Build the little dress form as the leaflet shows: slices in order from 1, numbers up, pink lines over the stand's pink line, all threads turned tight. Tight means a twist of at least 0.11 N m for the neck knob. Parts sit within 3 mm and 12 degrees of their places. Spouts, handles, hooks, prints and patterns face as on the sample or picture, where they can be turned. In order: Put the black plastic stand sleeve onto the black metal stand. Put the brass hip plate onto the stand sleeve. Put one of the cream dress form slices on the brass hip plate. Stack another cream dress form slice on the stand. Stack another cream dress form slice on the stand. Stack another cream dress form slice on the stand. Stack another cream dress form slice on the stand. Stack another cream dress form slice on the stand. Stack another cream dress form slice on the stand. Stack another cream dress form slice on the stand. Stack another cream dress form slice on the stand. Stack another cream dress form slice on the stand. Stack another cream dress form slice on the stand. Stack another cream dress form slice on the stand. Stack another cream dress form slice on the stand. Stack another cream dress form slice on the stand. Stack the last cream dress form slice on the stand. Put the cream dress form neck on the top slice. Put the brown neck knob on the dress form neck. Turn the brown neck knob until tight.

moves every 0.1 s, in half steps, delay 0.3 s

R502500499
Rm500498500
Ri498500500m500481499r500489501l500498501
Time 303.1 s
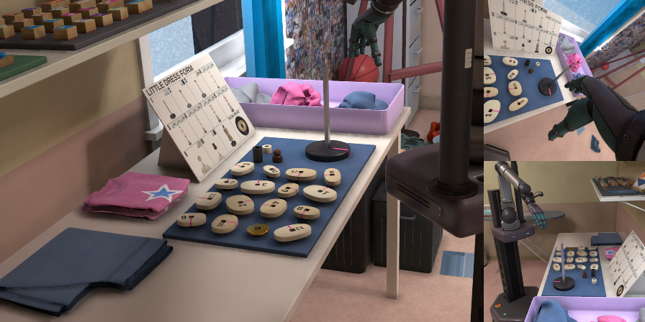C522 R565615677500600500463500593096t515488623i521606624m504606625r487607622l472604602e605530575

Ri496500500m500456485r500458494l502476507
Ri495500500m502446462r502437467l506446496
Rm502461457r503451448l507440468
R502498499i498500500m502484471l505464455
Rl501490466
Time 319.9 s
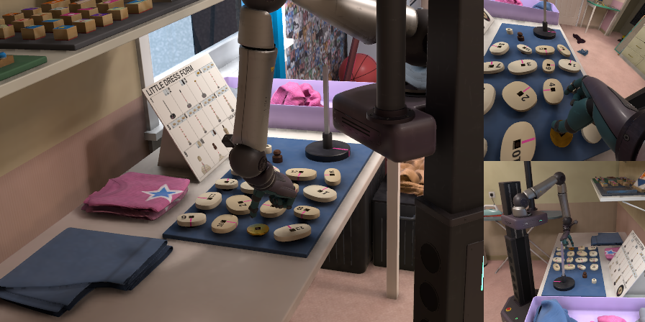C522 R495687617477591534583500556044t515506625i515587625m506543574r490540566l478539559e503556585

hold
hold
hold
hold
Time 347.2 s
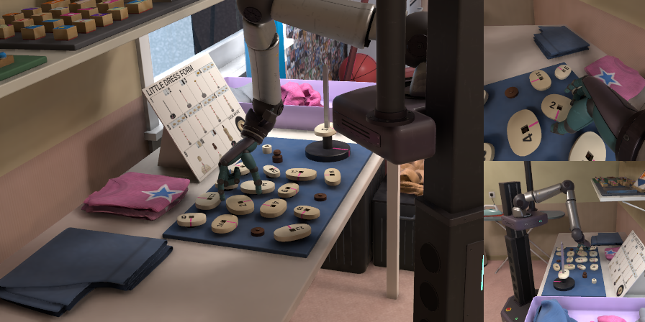C522 R481688645511591461403500474053t515500625i515594625m506544574r490540566l479539560e501568628

R502510499
R504520498
R504530498
R504530498
hold
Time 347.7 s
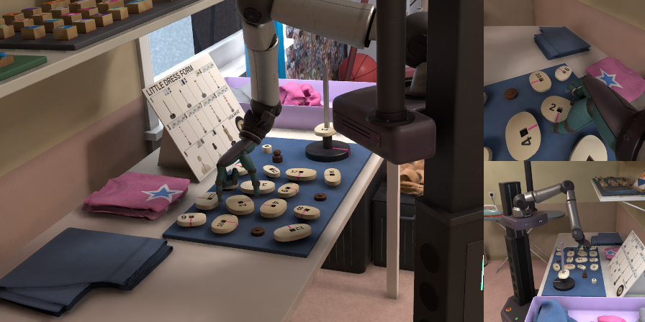C522 R481688645510591461403500474053t515500625i515594625m506544574r490540566l479539560e501569629

R502510499
hold
hold
hold
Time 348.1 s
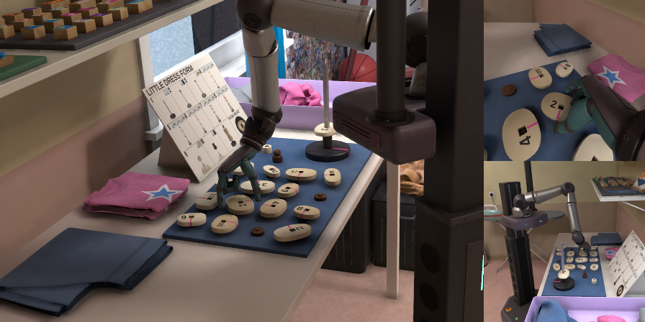C522 R481693645510591461403500474053t515500625i515594625m506544574r490540566l479539560e501572630

R502502499t501503500i500495500
R501506497
Rt500503500i499495500
Rt500503500i500495500
Rt500503500i500495500
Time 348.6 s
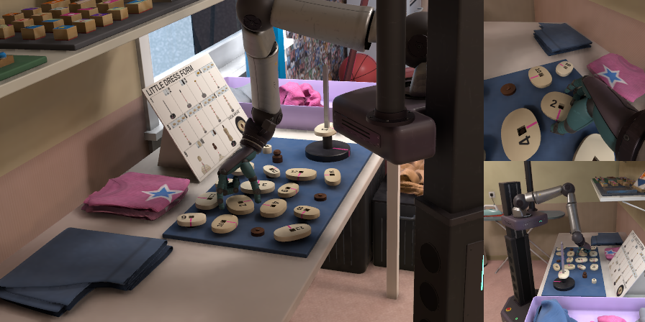C522 R481693645510591461403500474050t515502625i515591625m506544574r490540566l479539560e501573630

Rt500503500i500495500
Rt500503500i500495500
Rt500499500i500499500
Rt500503500i500496500l500500499
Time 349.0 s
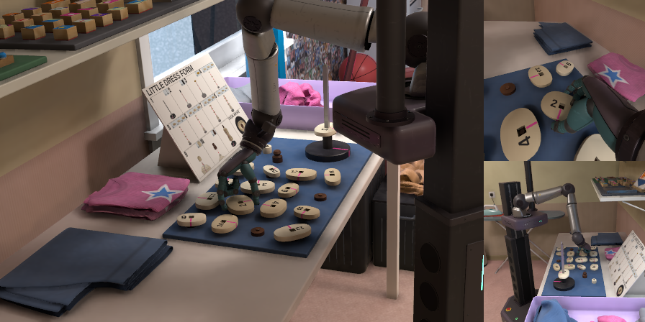C522 R481694645510591461403500474044t515505625i515585625m506544574r490540566l479539560e501573630

Rt500506500i500494500m500500497r500500497l500500497
R505486502t500507500
R509462505500502500500i501494500m500500497r500500497l501500497
R520436519500508500500m500500497r500500497l501501498e510450493
R539414541500516500500m500500497l500501498e520436504
R557404564500524500500m500500497r500500497l500501498e530428517
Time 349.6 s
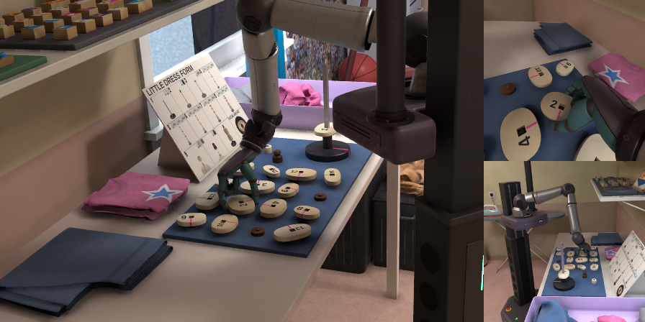C522 R481693645510591461403500474042t515506625i515583625m506544571r490540563l479539557e501571630

R570402582500530500500e537432531
R578404591498532501500m500501498r499501498l500501499e542434538
R581406592498532501500e545440539
R582408594500530500500e547442540
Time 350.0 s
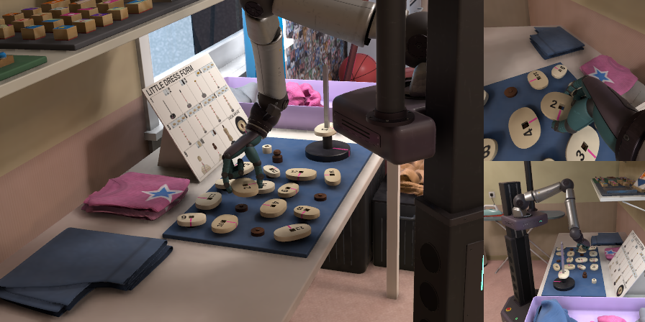C522 R486680652507592460401500483042t515506625i515582626m506544567r491540560l479540554e505561632

R582408594499530498500e548446537
R582408594499530498500e549450534
R582408594500530500500e548454532
R582410594500532500500e550456532
